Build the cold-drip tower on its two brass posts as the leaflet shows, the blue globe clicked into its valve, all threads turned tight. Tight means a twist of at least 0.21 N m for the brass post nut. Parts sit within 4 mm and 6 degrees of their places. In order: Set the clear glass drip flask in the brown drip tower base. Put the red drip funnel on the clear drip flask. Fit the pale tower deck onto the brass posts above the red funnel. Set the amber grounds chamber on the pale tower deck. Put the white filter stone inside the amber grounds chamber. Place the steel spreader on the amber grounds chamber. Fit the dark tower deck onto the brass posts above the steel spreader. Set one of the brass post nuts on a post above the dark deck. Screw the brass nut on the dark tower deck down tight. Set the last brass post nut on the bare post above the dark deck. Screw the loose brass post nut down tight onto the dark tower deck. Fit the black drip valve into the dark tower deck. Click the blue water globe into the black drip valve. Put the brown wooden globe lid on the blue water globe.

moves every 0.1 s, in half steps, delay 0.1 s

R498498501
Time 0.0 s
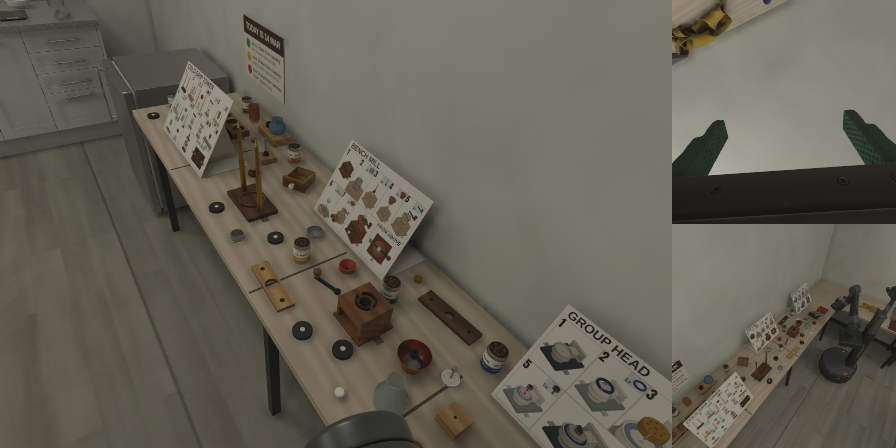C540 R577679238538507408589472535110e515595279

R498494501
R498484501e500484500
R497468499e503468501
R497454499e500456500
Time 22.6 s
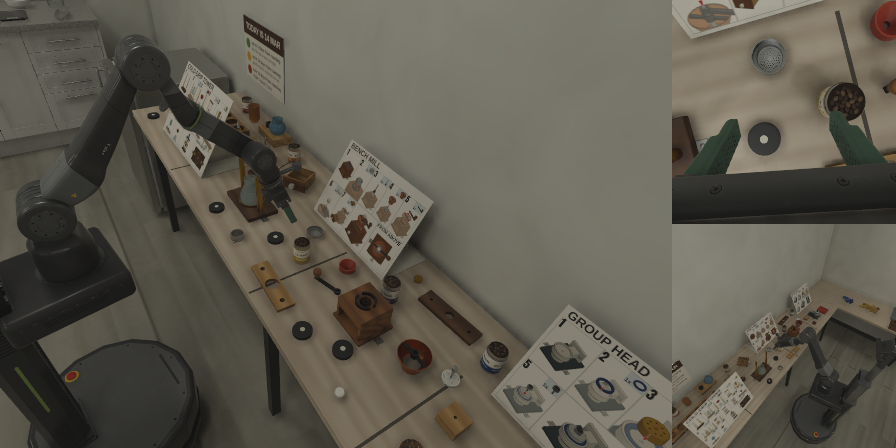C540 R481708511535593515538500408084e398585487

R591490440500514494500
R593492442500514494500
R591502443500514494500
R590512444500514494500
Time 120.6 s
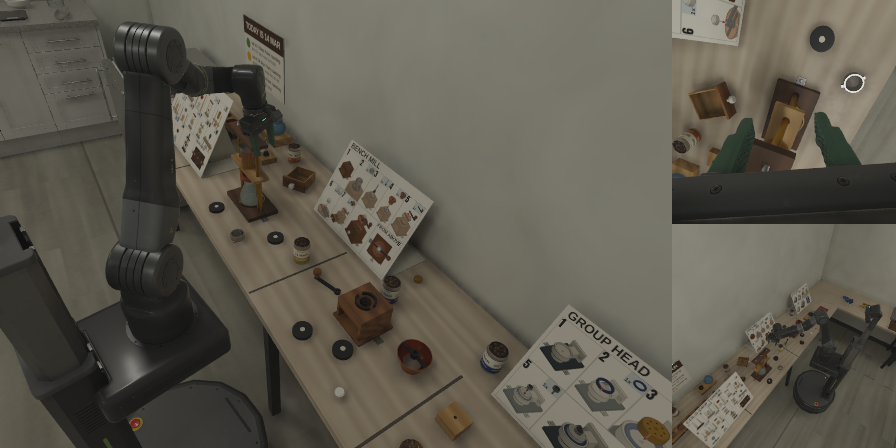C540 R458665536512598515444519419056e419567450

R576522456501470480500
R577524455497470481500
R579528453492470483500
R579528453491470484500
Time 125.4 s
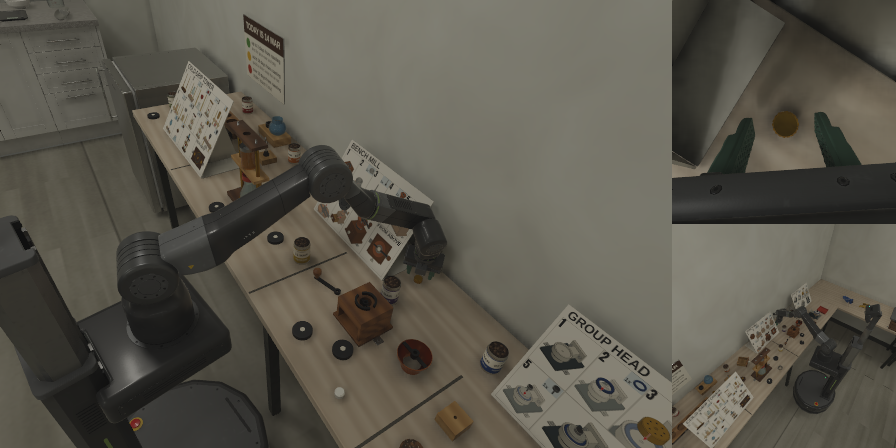C540 R584736478511594532594500467056e503625444

R499526501
R499512501
hold
hold
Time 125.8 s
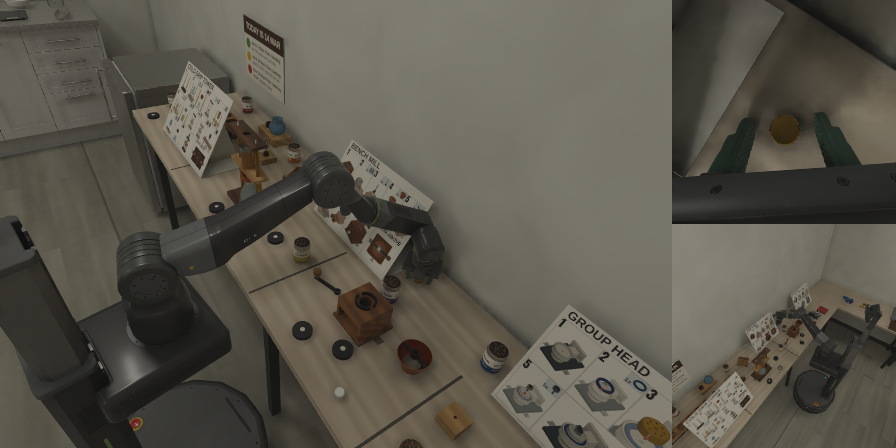C540 R584741478511594532594500467056e505629445

hold
R497498500500498500460
R497498500500498500460
R497498500500500500460
hold
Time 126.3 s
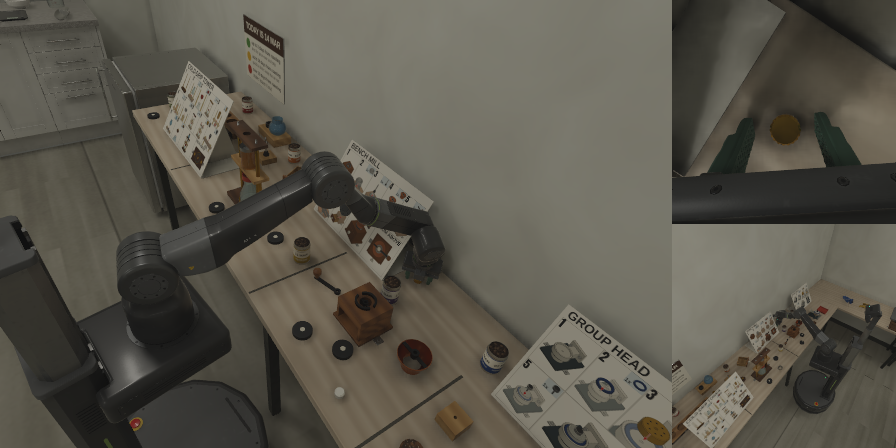C540 R584741478511594533595500468056e505629445

hold
R497498500499500499463
hold
R497498500500500500500
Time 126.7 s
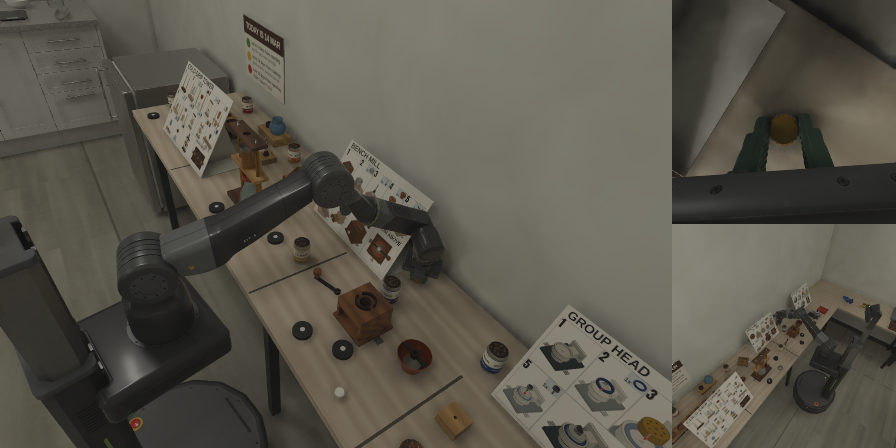C540 R584741478511594532595500467027e505629445

hold
hold
R500494500
R500482500
R497464500
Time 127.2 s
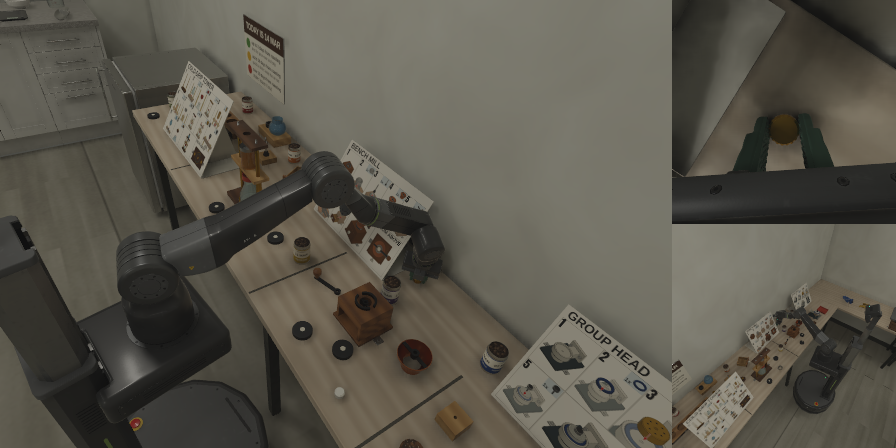C540 R584741478511594532595500467027e505629445

R492442497501500499500
R488422495502500496500
R478408490503500495500
R467400490502498493500
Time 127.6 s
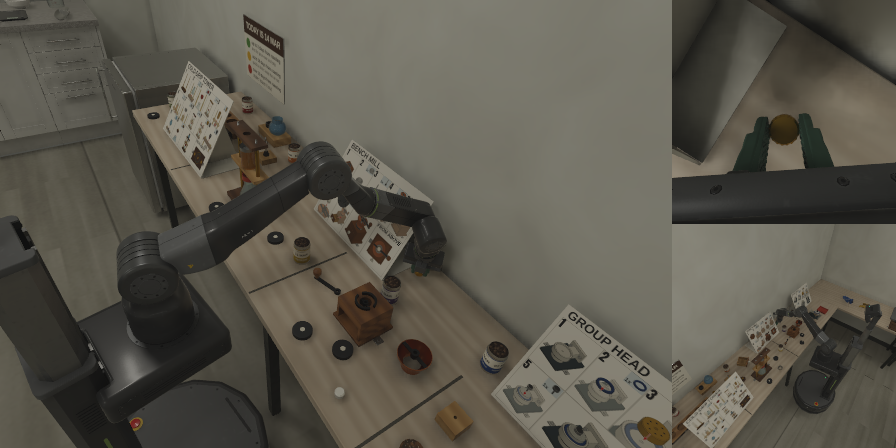C540 R583733478512594533595500467027e501620444

R455400492502498493500
R443406500502498496500
R433416509501498499500
R425426519
